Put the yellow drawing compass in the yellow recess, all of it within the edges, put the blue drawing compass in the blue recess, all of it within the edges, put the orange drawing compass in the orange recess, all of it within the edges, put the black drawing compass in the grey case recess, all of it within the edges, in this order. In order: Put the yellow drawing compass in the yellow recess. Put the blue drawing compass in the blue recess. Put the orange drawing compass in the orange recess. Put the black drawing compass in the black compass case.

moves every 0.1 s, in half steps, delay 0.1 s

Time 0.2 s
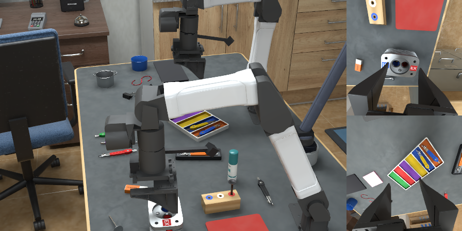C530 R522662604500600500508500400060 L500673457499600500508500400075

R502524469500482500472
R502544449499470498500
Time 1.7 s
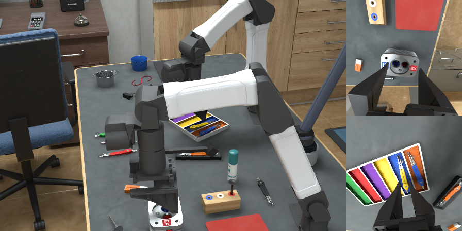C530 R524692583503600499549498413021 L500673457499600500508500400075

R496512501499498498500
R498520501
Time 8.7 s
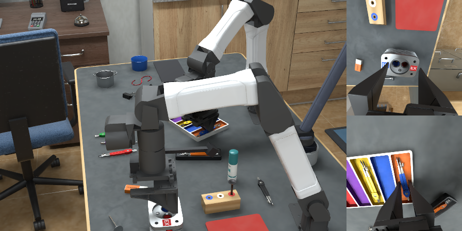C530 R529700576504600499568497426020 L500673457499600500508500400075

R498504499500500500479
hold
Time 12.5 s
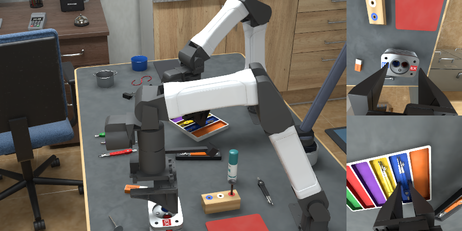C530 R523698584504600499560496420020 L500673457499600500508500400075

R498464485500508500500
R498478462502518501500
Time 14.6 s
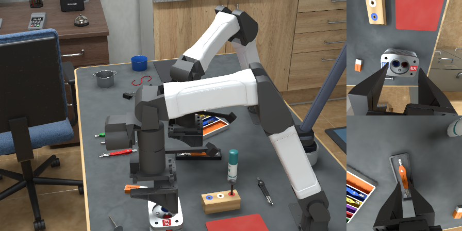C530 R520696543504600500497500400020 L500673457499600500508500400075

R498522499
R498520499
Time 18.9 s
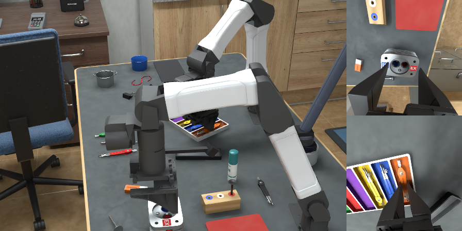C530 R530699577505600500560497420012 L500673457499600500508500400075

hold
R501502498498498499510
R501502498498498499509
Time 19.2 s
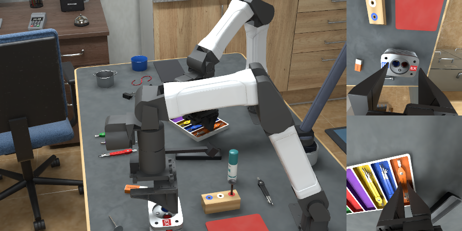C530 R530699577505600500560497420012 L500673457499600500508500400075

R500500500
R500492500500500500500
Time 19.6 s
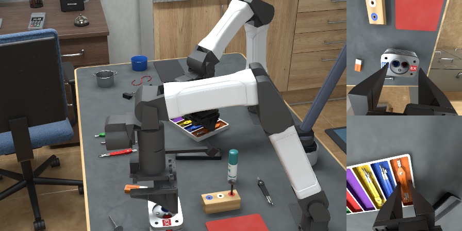C530 R531699577506600500560497420021 L500673457499600500508500400075

R510466494498496499513
R535474479496488501500
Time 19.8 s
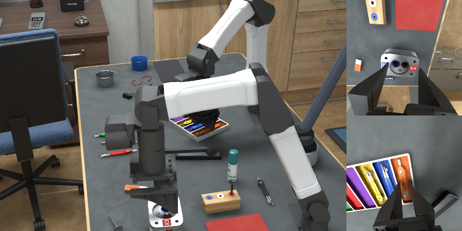C530 R531697577505600500560497420021 L500673457499600500508500400075

R561486459495478503500
R582494438493468502500
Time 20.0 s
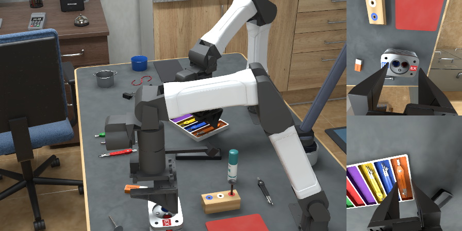C530 R533694576505600499563496422034 L500673457499600500508500400075

R590498423491462504500
R588500415489460503500
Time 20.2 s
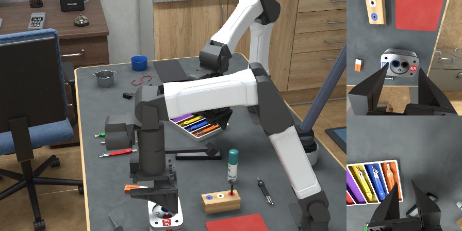C530 R540693571504600498570496429034 L500673457499600500508500400075

R581500413489460503500
R570500407489460503500
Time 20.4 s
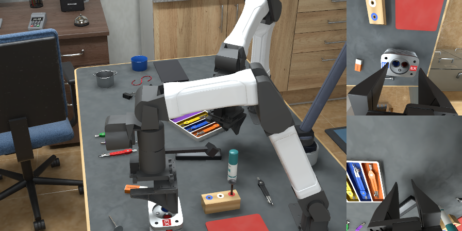C530 R548693563503600495579494439034 L500673457499600500508500400075

R558500404491460504500
R547502399491460504500
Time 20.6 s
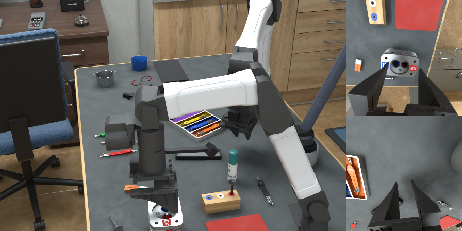C530 R555693554503600492587493451034 L500673457499600500508500400075

R538502392489458503500
R527500389489456503500
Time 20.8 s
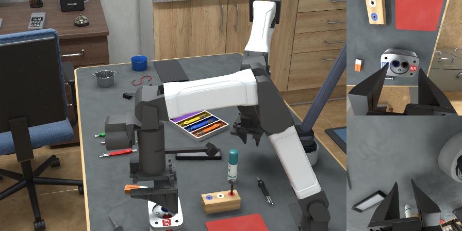C530 R559693545503599489592493462034 L500673457499600500508500400075

R518498385489456503500
R506500381491458504500
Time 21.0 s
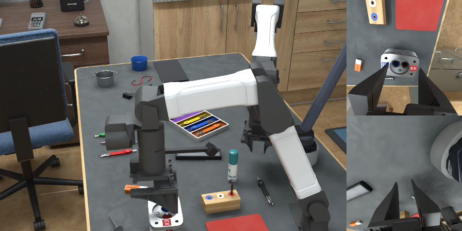C530 R562693535504599486597493476034 L500673457499600500508500400075

R500502380491458504500
R491508383491460504500
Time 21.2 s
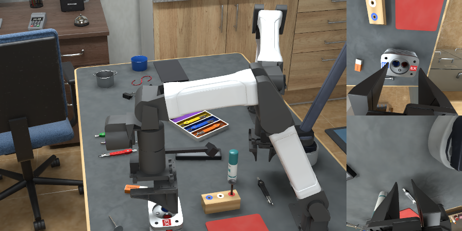C530 R563693524504598483599494489034 L500673457499600500508500400075

R484514396493464502500
R484514425496474501500
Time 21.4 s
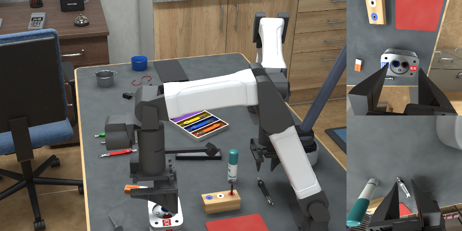C530 R562693512505598480600495502034 L500673457499600500508500400075

R490512454498484499500
R495508480500492500500
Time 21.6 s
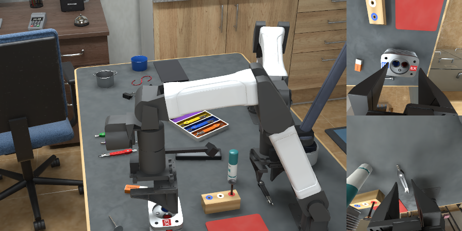C530 R560695504506597478599496512034 L500673457499600500508500400075

hold
hold
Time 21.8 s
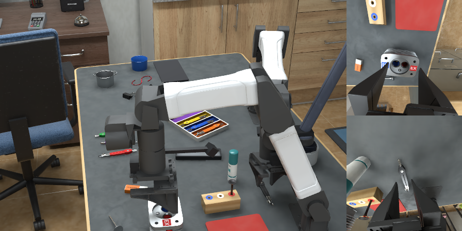C530 R560695501507597478599496515034 L500673457499600500508500400075

hold
R501504496
R502508494500498500500
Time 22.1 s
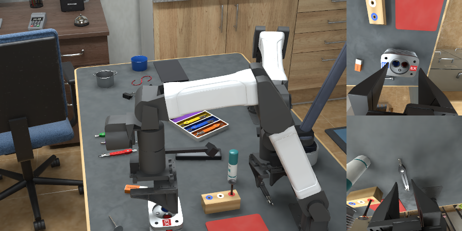C530 R560696501507597478599497515034 L500673457499600500508500400075

R502514494
R501518496
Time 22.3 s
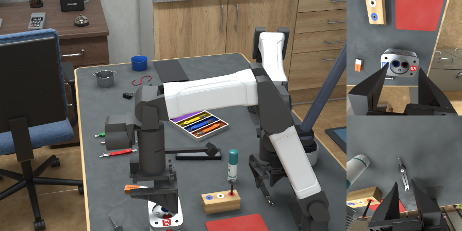C530 R560696500507597478599497515034 L500673457499600500508500400075

R501522498
R501522498
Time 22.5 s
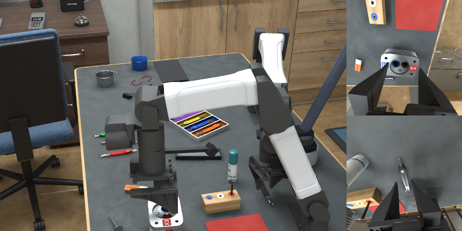C530 R560697500507597478599497515034 L500673457499600500508500400075

R500520500
R500516500
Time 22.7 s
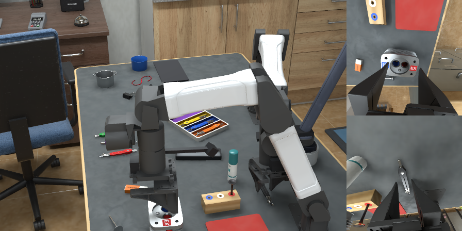C530 R560699500507597478599497515034 L500673457499600500508500400075

hold
R500512500500498500466
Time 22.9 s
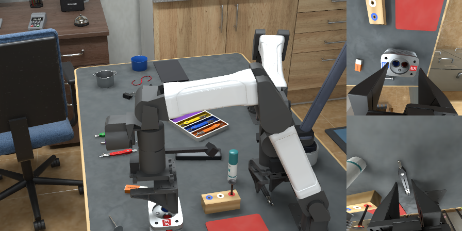C530 R560700500507597478599497515034 L500673457499600500508500400075

R500512500
hold
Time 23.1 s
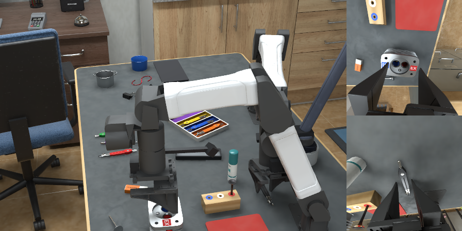C530 R560700500507597478599497516034 L500673457499600500508500400075

hold
hold
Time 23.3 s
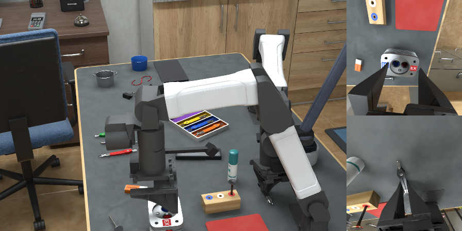C530 R561700500508597477599496516012 L500673457499600500508500400075

hold
hold
hold
R500500500500500500500
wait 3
R500502500500500500522
hold
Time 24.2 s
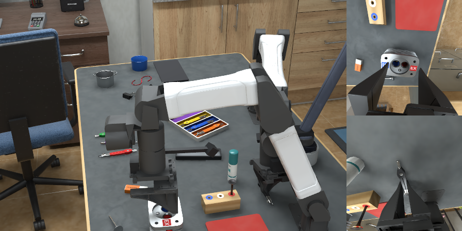C530 R561700500508597477599496516012 L500673457499600500508500400075

hold
hold
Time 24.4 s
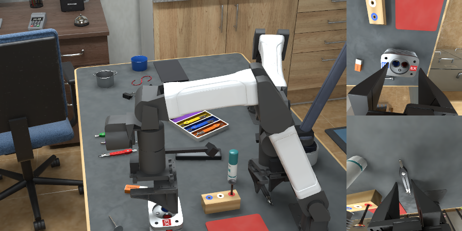C530 R560699500506597477599497516034 L500673457499600500508500400075

R505502504
R503500503502500499500
R503496503
R501488502
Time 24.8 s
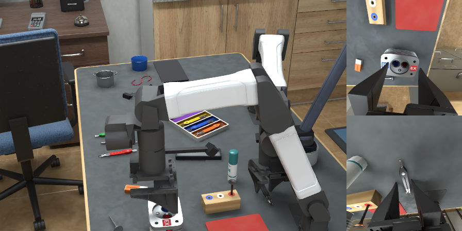C530 R560699500506597477599497516034 L500673457499600500508500400075

R502486501
R504486501
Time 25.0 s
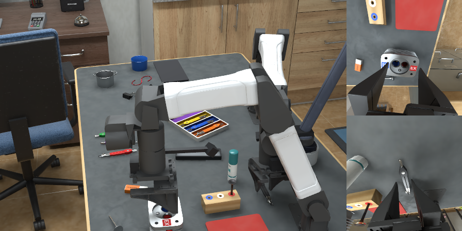C530 R560698500506597478599497516034 L500673457499600500508500400075

R502490501
hold
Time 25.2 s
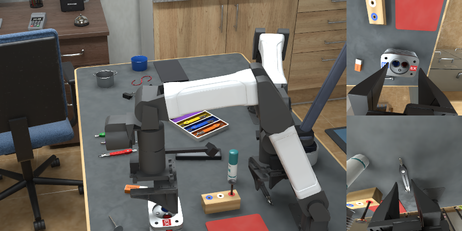C530 R560697500506597478599497516034 L500673457499600500508500400075

hold
hold
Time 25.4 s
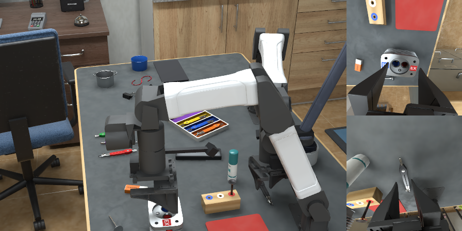C530 R560697500506597478599497516034 L500673457499600500508500400075

R504500499
R505502497
R504508499
R504514499
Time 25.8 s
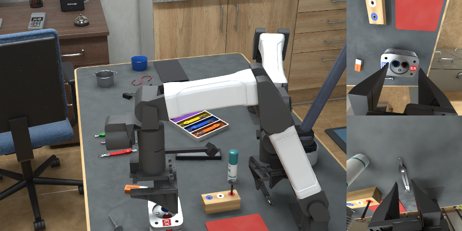C530 R560697500506597478599497516034 L500673457499600500508500400075

R502518501
R502518499
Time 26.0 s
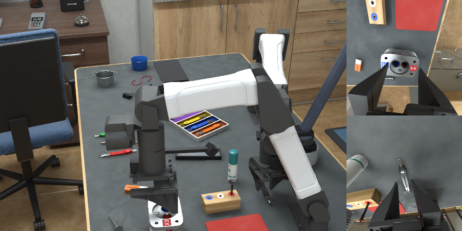C530 R560698500506597478599497516034 L500673457499600500508500400075

R502516499
R502514499
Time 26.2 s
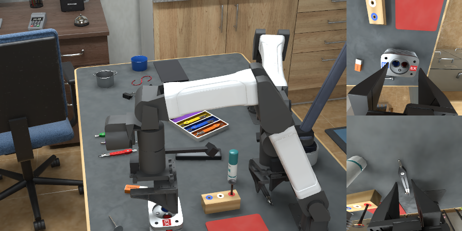C530 R560700500506597478599497516034 L500673457499600500508500400075

R502510499501500498466
hold
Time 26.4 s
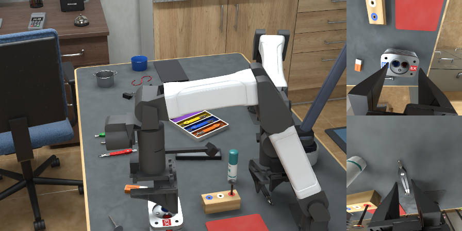C530 R560700500506597478599497516034 L500673457499600500508500400075

hold
hold
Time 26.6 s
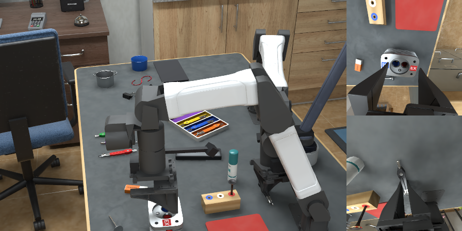C530 R561700500508597478599496516012 L500673457499600500508500400075

hold
hold
R500500500500500500500
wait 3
R500502500500500500522
hold
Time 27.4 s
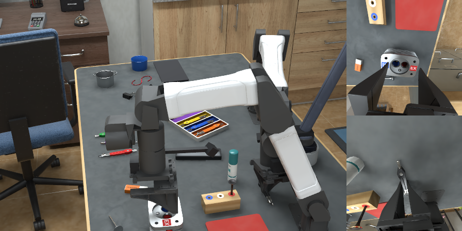C530 R561700500508597478599496516012 L500673457499600500508500400075

hold
hold
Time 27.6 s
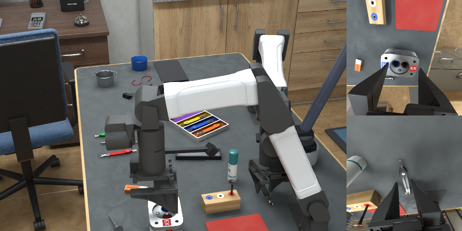C530 R560699500507597477599497516034 L500673457499600500508500400075

hold
R504498501
R504494501
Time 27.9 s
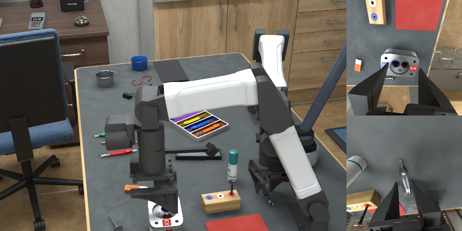C530 R560699500507597477599497516034 L500673457499600500508500400075

R504488501
R504486501
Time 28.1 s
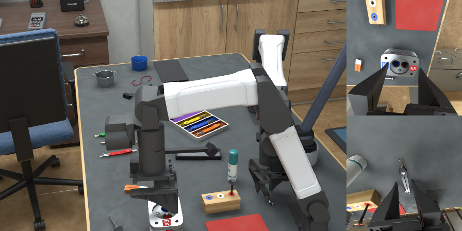C530 R560699500507597478599497516034 L500673457499600500508500400075

R504486499
R504490499
